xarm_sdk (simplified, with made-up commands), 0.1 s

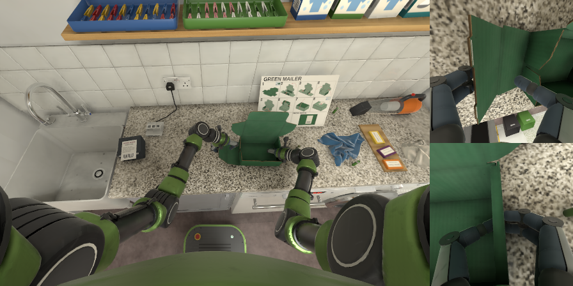R 566 -349 14, 62 -1 -79, -1 -100 0, 5, tips 0 -11 129, 12 11 130, -12 11 130. L 540 -59 62, 7 -27 -96, -2 -96 27, 40, tips 0 29 129, 12 -28 131, -12 -28 130. Base. Head 0 60. Camera 96 2 895, 50 0 -87, 0 -100 0
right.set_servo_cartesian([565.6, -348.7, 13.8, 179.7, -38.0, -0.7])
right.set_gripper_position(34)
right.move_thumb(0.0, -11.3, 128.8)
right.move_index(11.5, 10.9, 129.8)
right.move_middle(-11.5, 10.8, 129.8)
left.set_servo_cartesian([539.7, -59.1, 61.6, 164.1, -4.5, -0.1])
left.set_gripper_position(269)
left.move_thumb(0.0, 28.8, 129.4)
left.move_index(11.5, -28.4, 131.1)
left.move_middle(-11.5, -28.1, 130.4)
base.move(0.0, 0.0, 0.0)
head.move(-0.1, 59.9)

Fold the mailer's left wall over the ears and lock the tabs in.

right.set_servo_cartesian([565.2, -346.8, 1.9, 179.7, -39.9, -0.8])
right.set_gripper_position(0)
right.move_thumb(0.0, -7.0, 126.0)
right.move_index(11.5, 8.6, 128.4)
right.move_middle(-11.5, 7.6, 128.5)
left.set_servo_cartesian([537.3, -92.0, 96.1, 164.1, -8.4, -0.1])
left.set_gripper_position(266)
left.move_thumb(0.0, 28.8, 129.6)
left.move_index(11.5, -27.4, 130.6)
left.move_middle(-11.5, -27.6, 130.2)
base.move(0.0, -0.1, 0.0)
